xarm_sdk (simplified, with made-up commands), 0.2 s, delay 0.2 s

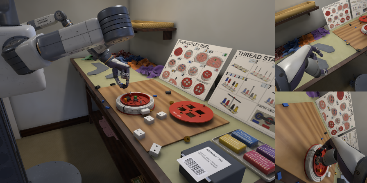R 474 -185 893, 0 -40 -92, 100 1 0, 8, tips 15 31 124, 15 63 125, 6 45 63, -10 41 56, -21 41 51. L 422 359 1030, -10 -36 -93, -97 23 2, 27, tips 15 -14 124, 21 -77 125, 6 -34 76, -9 -32 67, -20 -34 61. Base. Camera 69 -959 1225, 49 78 -39, 85 -53 0
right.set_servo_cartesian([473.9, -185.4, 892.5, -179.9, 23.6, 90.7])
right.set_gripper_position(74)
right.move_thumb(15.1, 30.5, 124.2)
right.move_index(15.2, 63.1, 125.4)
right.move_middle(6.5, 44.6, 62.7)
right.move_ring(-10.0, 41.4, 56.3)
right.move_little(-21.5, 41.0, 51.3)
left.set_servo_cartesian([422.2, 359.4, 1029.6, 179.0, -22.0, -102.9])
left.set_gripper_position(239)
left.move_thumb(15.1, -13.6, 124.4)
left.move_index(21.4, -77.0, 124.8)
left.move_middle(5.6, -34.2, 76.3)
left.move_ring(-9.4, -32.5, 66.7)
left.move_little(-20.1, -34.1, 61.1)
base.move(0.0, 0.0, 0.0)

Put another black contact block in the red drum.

right.set_servo_cartesian([502.9, -281.1, 888.7, -180.0, 23.7, 86.1])
right.set_gripper_position(0)
right.move_thumb(16.0, 38.0, 121.8)
right.move_index(16.5, 55.0, 123.1)
right.move_middle(6.5, 44.8, 62.5)
right.move_ring(-10.0, 43.4, 55.3)
right.move_little(-21.5, 42.0, 51.3)
left.set_servo_cartesian([422.1, 359.6, 1029.8, 178.9, -22.0, -102.9])
left.set_gripper_position(238)
left.move_thumb(15.3, -13.6, 124.4)
left.move_index(21.4, -76.8, 124.8)
left.move_middle(5.6, -33.9, 76.5)
left.move_ring(-8.9, -32.3, 67.2)
left.move_little(-18.8, -33.8, 61.7)
